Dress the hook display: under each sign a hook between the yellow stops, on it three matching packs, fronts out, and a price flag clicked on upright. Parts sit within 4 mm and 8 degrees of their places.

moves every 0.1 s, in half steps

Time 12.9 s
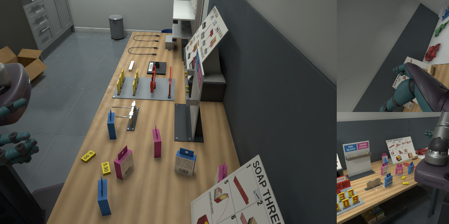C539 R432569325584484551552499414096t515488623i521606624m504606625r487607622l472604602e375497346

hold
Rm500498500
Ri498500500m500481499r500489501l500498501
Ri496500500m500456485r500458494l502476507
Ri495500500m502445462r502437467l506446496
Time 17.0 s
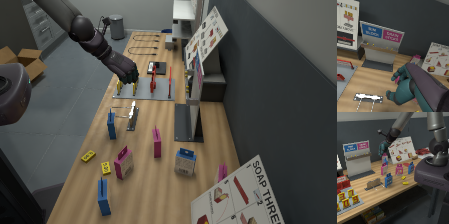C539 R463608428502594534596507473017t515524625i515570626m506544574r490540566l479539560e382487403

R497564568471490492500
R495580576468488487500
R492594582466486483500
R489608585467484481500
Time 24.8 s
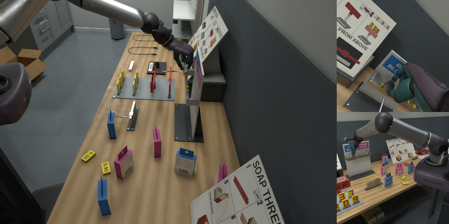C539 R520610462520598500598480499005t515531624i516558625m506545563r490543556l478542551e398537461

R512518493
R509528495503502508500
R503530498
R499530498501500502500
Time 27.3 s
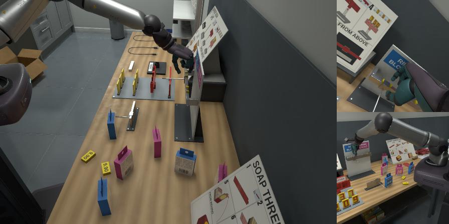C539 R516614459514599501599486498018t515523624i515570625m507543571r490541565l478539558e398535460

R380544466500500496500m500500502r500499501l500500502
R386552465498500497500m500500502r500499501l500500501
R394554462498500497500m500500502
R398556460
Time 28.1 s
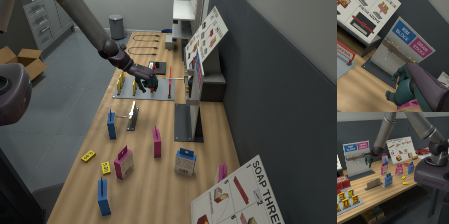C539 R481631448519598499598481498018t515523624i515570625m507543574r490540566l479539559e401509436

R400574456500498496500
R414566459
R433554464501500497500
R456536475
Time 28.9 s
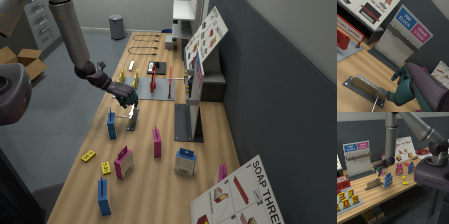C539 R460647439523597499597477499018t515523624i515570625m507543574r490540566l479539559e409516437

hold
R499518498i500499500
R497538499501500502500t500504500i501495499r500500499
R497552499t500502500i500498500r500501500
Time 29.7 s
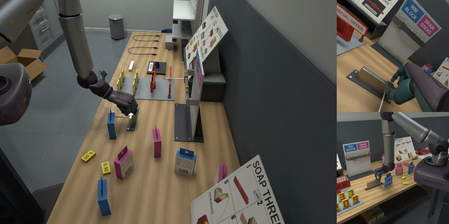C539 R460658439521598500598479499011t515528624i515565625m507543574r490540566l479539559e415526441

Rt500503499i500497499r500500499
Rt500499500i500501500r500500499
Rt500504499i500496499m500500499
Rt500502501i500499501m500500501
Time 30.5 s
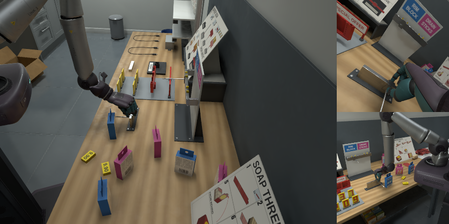C539 R460660439521598500598479499006t515533625i516565626m507543575r490540566l479539559e416528442

Rt500502499i500496499
Rt500507498i501490498m500500498r500500499l500500499
Rt501512496i502486496m500500497r500500497l501500497
Rt501514495i502487496m500500497
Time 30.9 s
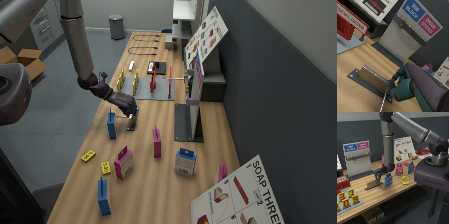C539 R460660439521598500598479499003t515534624i516561625m507543572r490540564l479539557e416528442

Rt501515495i502487496m500500497r500500497l501501497
Rm500500497r500500497l501500498
Rm500500497l500500498
Rm500500497r500500497l500500498
hold
Rm500500497r500501497l500501498
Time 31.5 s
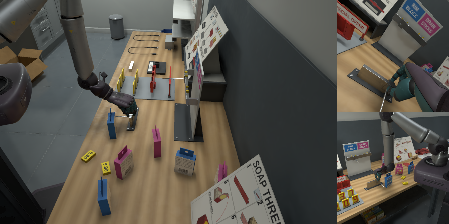C539 R460660439521598500598479499003t515535624i516561625m507543568r490540559l479540554e416528442

R499494498
R499472498m500500497l500501498
R499448498m500500497r499501499
R501426497
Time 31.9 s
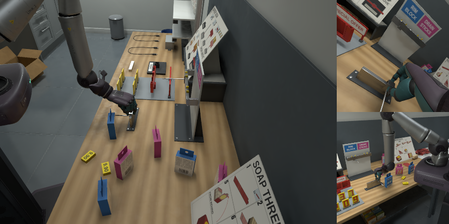C539 R460656439521598500598479499003t515535624i516561625m507544564r490541557l479541552e414524441

R504416495m500501499l500501499
R520412495r500501499
R540414492
R568418488
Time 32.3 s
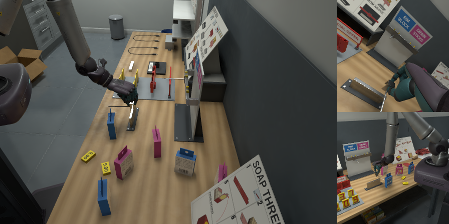C539 R462643439521598500598479499003t515535624i516561625m507544563r490542556l478542551e406511434

R594422484
R609422482
R613422482
R612422483
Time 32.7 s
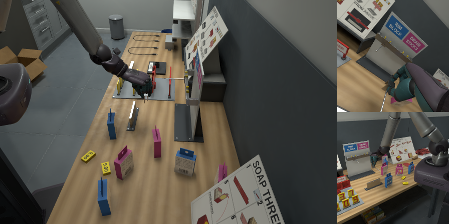C539 R478630436521598500598479499003t515535624i516561625m507544563r490542556l478542551e404505427

R612422483
R612424483
R613424482
R613432484
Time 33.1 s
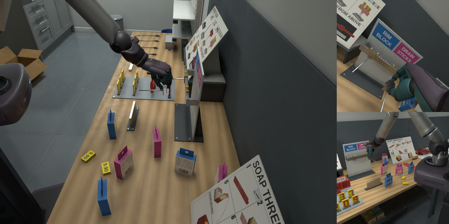C539 R500616433521598500598479499003t515535624i516561625m507544563r490542556l478542551e404505427

R608442485
R590466489
R567488491t503514495r500501499
R539502495
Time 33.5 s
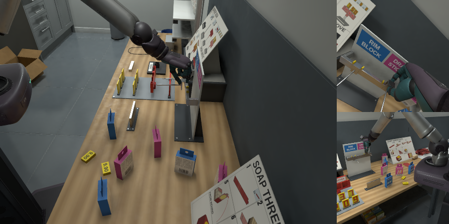C539 R516609432521598500598479499003t515535624i516561625m507544563r490542556l478542551e408510430

R520504497
R506500499
hold
hold
hold
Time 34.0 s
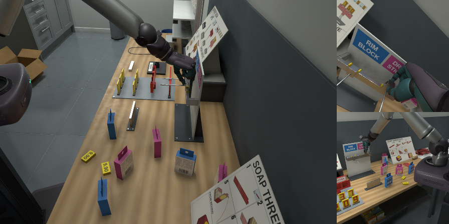C539 R519610432521598500598479499003t516535624i516561625m507544563r490543555l478542551e410512430

R504510495500498504500
R509522492500498507500
R509530492500498507500
R504530495
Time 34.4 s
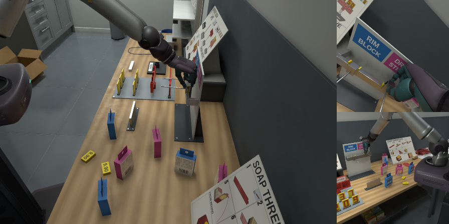C539 R520613431518598500598482500003t516535624i516561625m507544563r490543555l478542551e413514430

R501528497t501513496
R499528498
R501528497
R501524497
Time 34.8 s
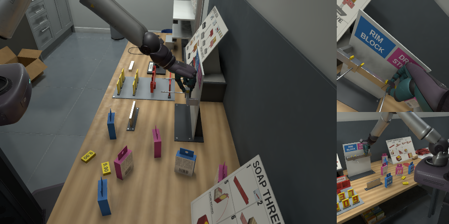C539 R520618431517598500598483500004t516534624i516560625m507544563r490543555l478542551e416516429

R500516496
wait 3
Rt500507498i500494498
R501500497t500501500i500500501
Rt500498500i500502500
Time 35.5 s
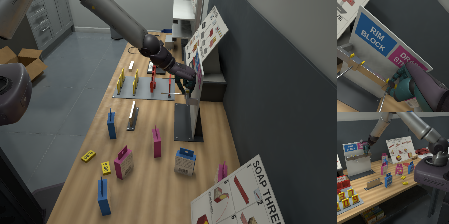C539 R520620431518598500598482500006t516532625i516561626m507544563r490543555l478542551e417516428

Rt500496500i500504500
Rt500494499i500506499m500500502r500499502l500499501
Rt499495499i499504500m500499505r500498506l501498505
Rt499496500m499500506r500499504l500499504
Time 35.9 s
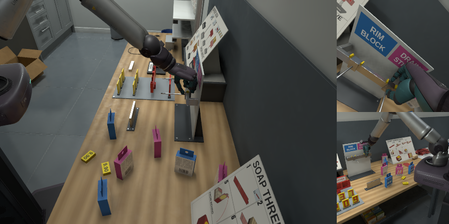C539 R521620431518598500598482500014t516527624i515566625m507544567r490541559l478540554e417517428

R496492498t499499500m499500506r500497504l501498504
R498470497m500500505r500499505l500499504
R495448491500504500500t500494500i500507500m500499504l501499504
R473454465506514499500t500482500i500519500m500500502r500501503
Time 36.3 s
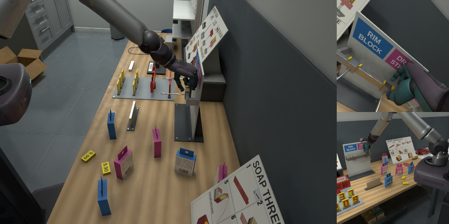C539 R520615430518598500598482499019t515523624i515571625m506543573r490540565l479539558e415515429

R446476432510526496500t500471500i500529500m500500502r500500502
R427504404514534496500t500475500i500524500r500500501l500500501
R419520392516538495500m500500501
R418528391517540494500i500504500
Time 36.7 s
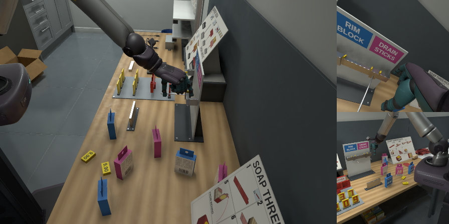C539 R509615415521598504596480478061t515495624i515599625m506543574r490540566l479539559e410507422

R416532392516540495500i500501500
R416532392517540497500
R415532393517540497500
R415530393517540497500
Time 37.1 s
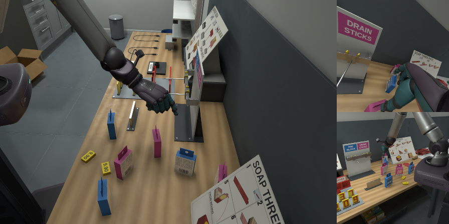C539 R495621397525596508587481454062t515494624i515599626m506543574r490540566l479539560e410502408

R415530393516540495500
R416530392516540495500
R416532392517540494500
R416530392517540494500
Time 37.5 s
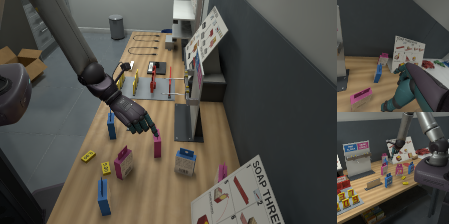C539 R481626379531594511572484433062t515494624i515599626m506543574r490540566l479539560e411500397

R416532395516540495500
R416530395516542495500
R416532395516542495500
R415532393516542495500
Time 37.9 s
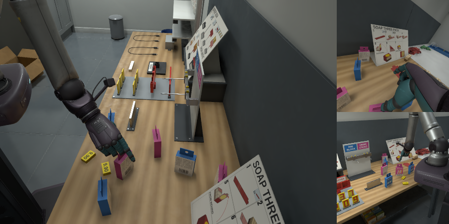C539 R467631360537592512553489416062t515494624i515599626m506543574r490540566l479539560e414502385

R416532395516540495500
R417530396516538495500
R421528403516536495500
R434522421514530496500
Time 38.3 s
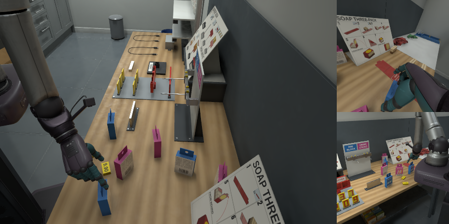C539 R453636343542590512533497406062t515494624i515599626m506543574r490540566l479539560e415505371

R451516443510522496500
R470508467506514499500
R484504482
R493502493
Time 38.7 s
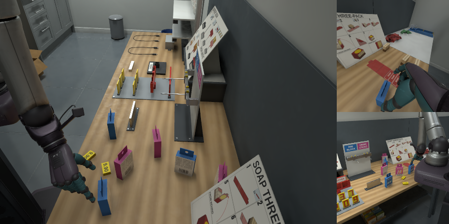C539 R448638337544589512525500403062t515494624i515599626m506543574r490540566l479539560e413506364

hold
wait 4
R498500504
hold
hold
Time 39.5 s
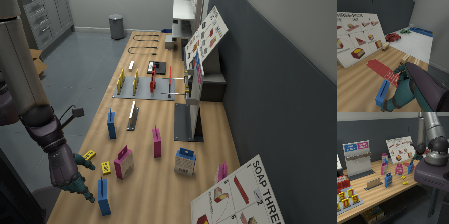C539 R448638337544589511525500403062t515494624i515599626m506543574r490540566l479539560e414507364

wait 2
Rm500500501
Rt500498500i502502500m499501512r500499505l500500501
Rt500496499i504505499m498511532r499502527l501498514
Rt500495499i505506499m498540546r496528551l499510538
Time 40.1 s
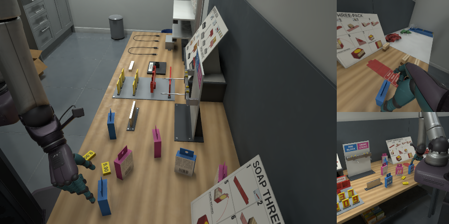C539 R448638337544589511525500403064t515493624i516601625m506543582r490539569l479538561e414507364

Rt500495499i504504499m498559537r496557549l494542546
Rm500550517r498557527l492564527
Rm500523502r501540504
Rm500509499r501519498l499523495
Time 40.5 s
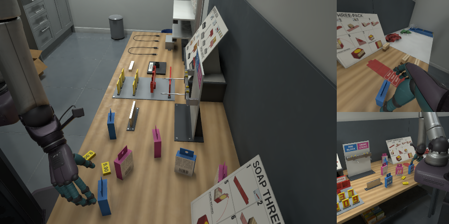C539 R448638337544589511525500403096t515488623i521606624m504603626r487598623l472595607e414507364

Rl500508497
R498508501500502500500t500511501i500489501m500495500r500496499l500501500
R499524506m500492500r500489500
R503538508500504500500t500505502i500498501m500496500r500491500l500495502
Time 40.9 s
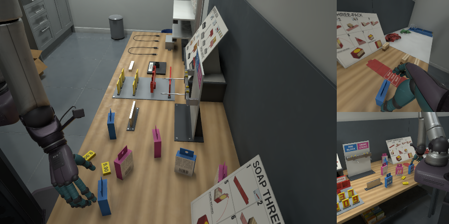C539 R448640337544589511524500403087t515496624i521596626m504600625r488600622l472601604e415508364

R510544508t500510502i500496501m500494500r500496500l500496502
R515544505t500504500i500498500m500499500
R518544506t500512500i500491500m500497500
R518542503t500498499i500499498m500495500r500496500l501497501
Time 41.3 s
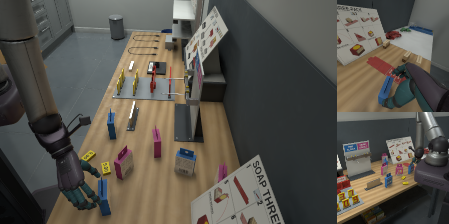C539 R450648339544589511523500403076t515504625i521592627m504596625r488596622l472597606e422516362

R517540504t500499499i500502498m500495500l501496501
R514530503t500496499i500503499m501500500l500497501
Rt500507500i500498500m500499500
R501506502t500501500i500499500
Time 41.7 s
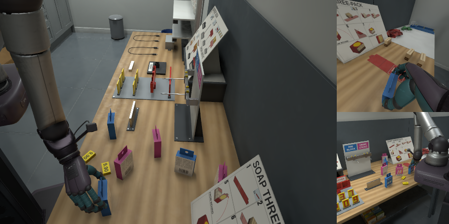C539 R453653339544589511523500403075t515503624i521593625m504593625r488592622l472593608e427522361

Rt500499500i500498500l501498501
Rt500503500i500490500m500490500r500491500l500492502
Rt500504500i500495500m500495500
Ri500495500m500495500r500496500
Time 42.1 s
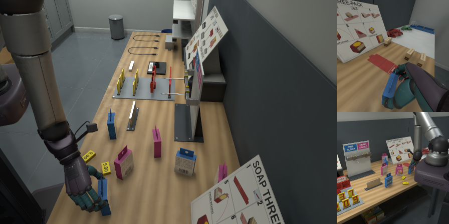C539 R453654339544589511523500403067t515505625i521587625m504587625r488585622l472586610e427522361

Ri500499500m500500499r500497500
Rt501513500i500494500m500497500
Rt501521499i500490500m500495500
Rt501522499i500488500m500494500
Rt501522498i500487500m500492499r500499500l500498500
Rm500491499
Ri500486499r500499500
hold
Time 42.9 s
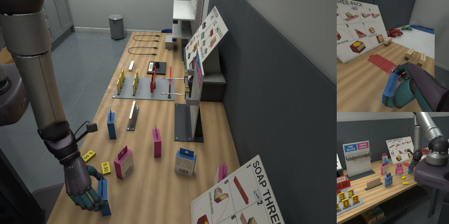C539 R453654339544589511523500403065t515508625i521587626m504588625r488582622l472583610e427522361

hold
R498470501
R498438501
R498398501
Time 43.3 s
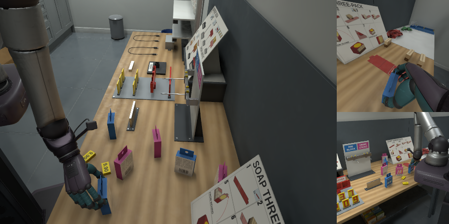C539 R453650339544589511523500403065t515507625i521587625m504587625r488582622l472583610e424518363

R498376501500502500500
R498362504500504500500
R501362513500506500500
R507378542500508500500
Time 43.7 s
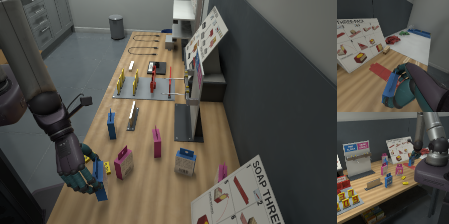C539 R453631339544589510521500402065t515507625i521587625m504587626r488582622l472583610e406498375

R519400576500508500500
R528434610500508500500e436464601
R532462628500506500500
R535488636500506500500
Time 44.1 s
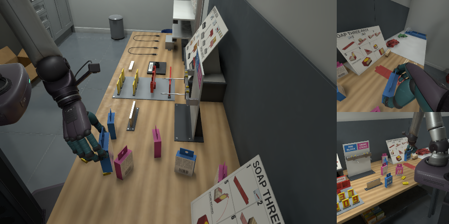C539 R458614355545589507516500401065t515507625i521587625m504587625r488581622l472583610e393490392

R533502637500506500500
R533508637500506500500
R532512635501506502500
R532512635503506501500
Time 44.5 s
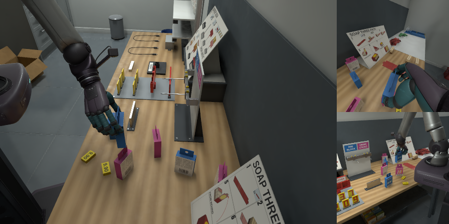C539 R464614379545589505513499401065t515507625i521587625m504587625r488581622l472583610e395492402

R532514635503506501500
R532514635502506499500
R533512637500506500500
R532512635500506500500
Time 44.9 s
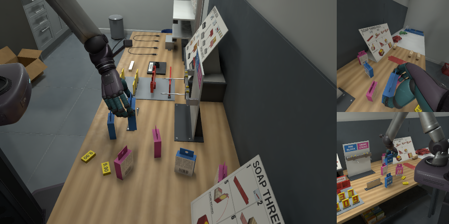C539 R469617400545589504509500400065t515507625i521587625m504587626r488581622l472583610e401496410

R532512635500506500500
R534512634502506499500
R534512634502506499500
R534512634
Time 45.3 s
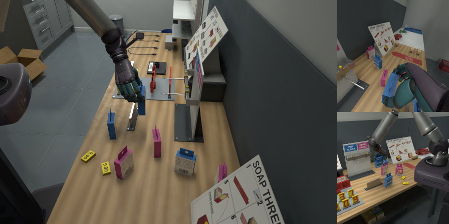C539 R476619426545589502505500400065t515507625i521587625m504587626r488581622l472583610e408504420

R534514634500504500500
R534516634500506500500
R533524630
R530542613502506499500
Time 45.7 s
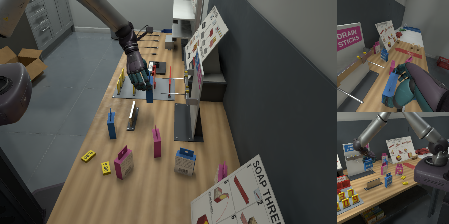C539 R482622450545589500502499400065t515507625i521587625m504587626r488581622l472583610e414516431

R528558591502506499500
R531556554e525578548
R535540523
R530520503502500499500
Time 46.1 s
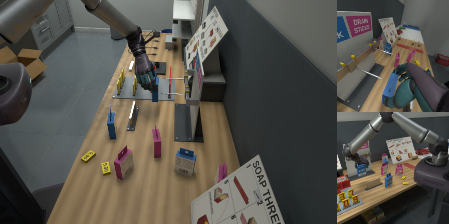C539 R488631462545589499499499400065t515507625i521587625m504587626r488581622l472583610e419529440

R518508498
hold
hold
hold
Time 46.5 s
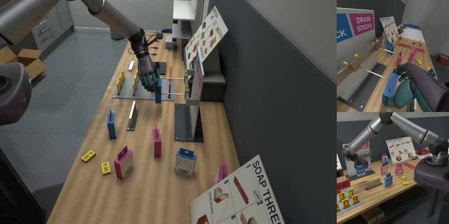C539 R490633462545589499499500400065t515507625i521587625m504587626r488581622l472583610e420531440

hold
hold
hold
R500496496
R499496494
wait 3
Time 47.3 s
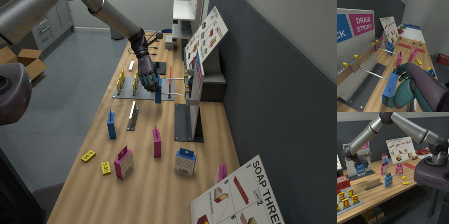C539 R490632462545589499499500400065t515507625i521587625m504587626r488581622l472583610e420531440

R513498499
R528498499501500502500
R541498498
R547498497
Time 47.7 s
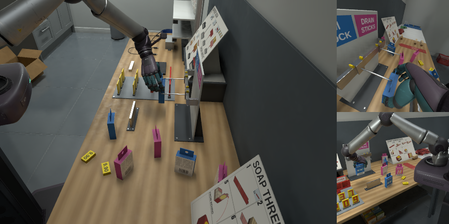C539 R495632462544590499499500400065t515507625i521587625m504587626r488581622l472583610e422533439

R557498497
R569496497
R576498498
R577498495
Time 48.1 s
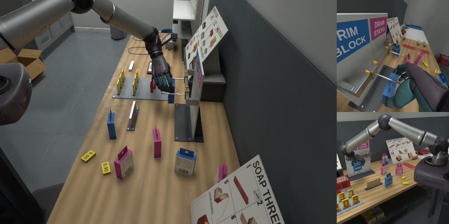C539 R507632462544590499499500400065t515507625i521587625m504587626r488581622l472583610e426540438

R561498495
R545500496
R524500497
hold
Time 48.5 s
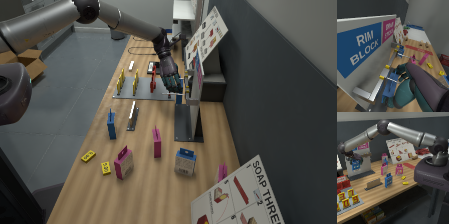C539 R514633462544590500499500400065t515507625i521587625m504587626r488581622l472583610e429548438

hold
hold
Rt500516499i499490500m501494499
R499500498t500505500i500497500m500498500
Rt500499500i500501500m500501500r500501500l500501500
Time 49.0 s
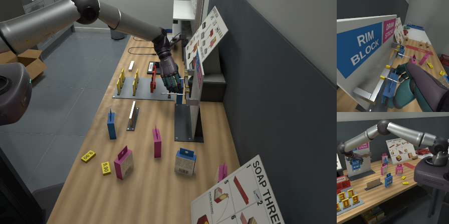C539 R515633462545590500499500400066t515506625i521587625m504588626r488581622l472583610e430549438

Rt500497500i500503500m500503500r500504500
R498498497t500496500i500505500m500505500r500506500l500505500
Rt500492500i500509500m500508500r500514500l501510498
Ri500506500m500506500
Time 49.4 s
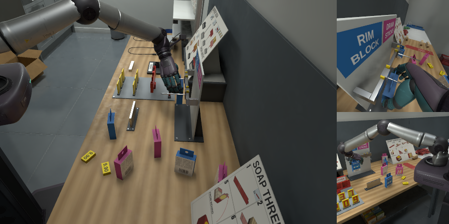C539 R515633462545590500499500400080t515500625i521595625m504595626r488592622l472591609e430549438

Rt500496500m500503500l500507497
R493498497
R472498496l500503499
R443496495t500497500i500503500m500503500r500503500l499506497
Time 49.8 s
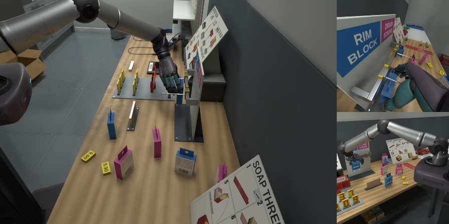C539 R513633462545590500499500400084t515497625i521596625m504596626r488597622l473594607e429547438

R411496485500502500500e466426502
R389498472499506498500
R381502452500510496500
R379504438500514496500
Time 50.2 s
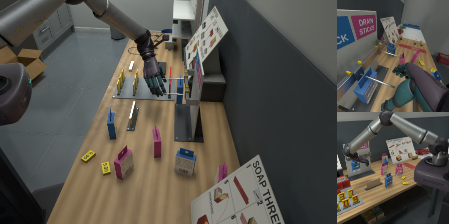C539 R494633457546589498495500400090t515494625i521599625m504599626r488599622l472596607e423534438

R385504425499516494500
R391504419497518495500
R399506410497518495500e468450489
R412508399499520494500
